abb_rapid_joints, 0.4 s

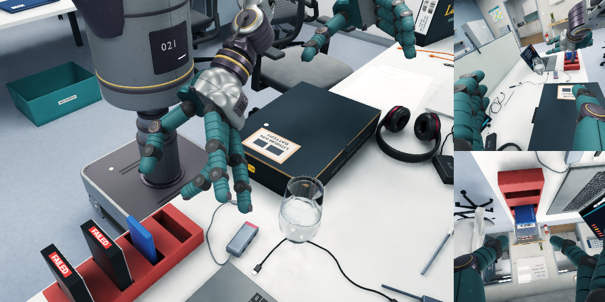R joints -58 101 -70 112 25 25 6, 609 -372 921, 10 -81 -58, 99 2 13, 100, tips 0 -66 232, 37 164 207, 0 62 235, -37 161 210. L joints 43 47 15 108 66 53 -87, 700 161 1048, 42 -87 -25, -88 -33 -33, 202, tips 0 120 232, 37 -117 234, 0 -117 234, -37 -117 234. Torso joints 178. Camera 1041 -664 1399, -53 56 -64, 73 69 0
T_ROB_R: MoveAbsJ [-57.7,100.8,-70.5,112.4,25.4,24.7,6.2], vmax, fine, tool0;
T_ROB_R: g_MoveTo 100.0;
T_ROB_R: Set_thumb [0.0,-65.8,232.0];
T_ROB_R: Set_index [36.8,163.9,206.7];
T_ROB_R: Set_middle [0.0,62.5,234.6];
T_ROB_R: Set_ring [-36.8,160.9,209.7];
T_ROB_L: MoveAbsJ [42.8,47.4,15.1,108.2,65.8,52.8,-87.0], vmax, fine, tool0;
T_ROB_L: g_MoveTo 201.7;
T_ROB_L: Set_thumb [0.0,119.6,231.8];
T_ROB_L: Set_index [36.8,-116.9,234.5];
T_ROB_L: Set_middle [0.0,-116.9,234.5];
T_ROB_L: Set_ring [-36.8,-116.9,234.5];
Set_torso [177.8];

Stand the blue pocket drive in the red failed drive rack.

Stop;
